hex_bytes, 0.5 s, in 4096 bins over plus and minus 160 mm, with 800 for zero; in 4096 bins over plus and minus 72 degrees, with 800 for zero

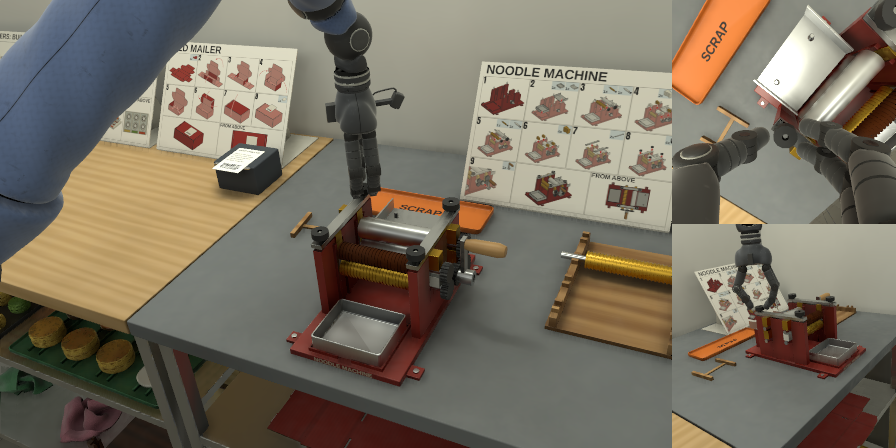R -15 570 1072, -1 100 1, 12 1 -99, 32, tips 0 -28 176, 15 27 178, -15 26 178. Base. Camera 760, -6 52 85, 99 11 0

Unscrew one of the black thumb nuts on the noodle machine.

81F80F8047FD80ADE4C9B800800800800800800800800800800800800
